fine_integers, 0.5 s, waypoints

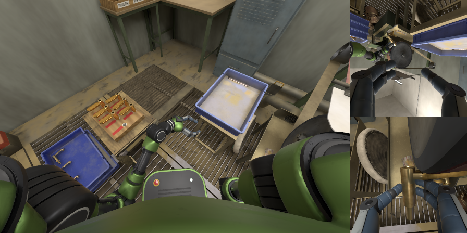R 195 -650 509, 41 -43 -81, -72 -69 1, 20, tips 0 -19 144, 12 19 146, -12 18 146. L 391 -146 691, -5 -94 -35, 100 -5 -3, 51, tips 0 35 146, 12 -34 146, -12 -34 147. Base. Head -4 58. Camera 100 -7 1284, 53 -4 -85, -7 -100 0
19455,-65013,50882,25499,-10806,8348,1991,0,-1863,14424,1151,1884,14648,-1151,1792,14603,39064,-14590,69145,14950,14596,-10761,5128,0,3469,14570,1151,-3372,14636,-1152,-3368,14715,0,0,0,-700,10124

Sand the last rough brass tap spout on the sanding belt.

18900,-64610,52175,25462,-10633,8351,595,0,941,13118,1152,-1011,13150,-1152,-652,13435,39091,-14593,69139,14948,14593,-10764,5141,0,3464,14564,1151,-3399,14638,-1151,-3385,14712,36,-35,-2,-858,10076
